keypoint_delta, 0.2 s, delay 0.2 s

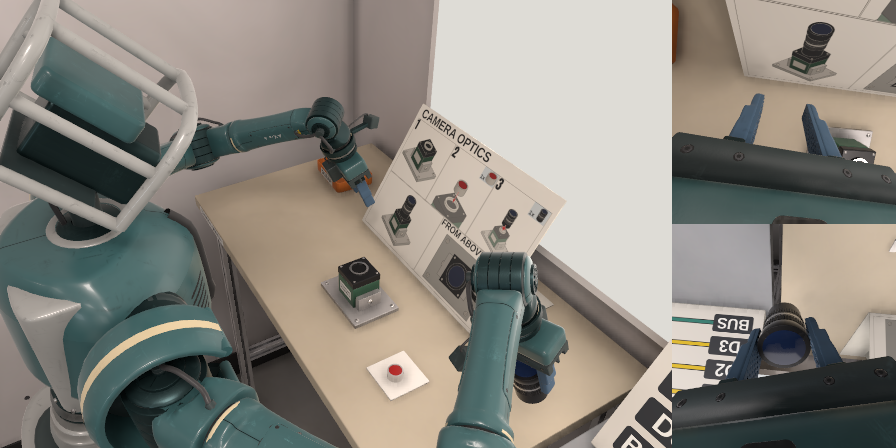R 253 675 543, 32 94 10, -68 15 72, 49. L 43 714 1047, 35 92 17, 39 2 -92, 46. Base. Camera 854, -1 60 80, 100 2 0

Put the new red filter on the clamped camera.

R500499500492502508507499492 L514500394489500476515501484 B500500500
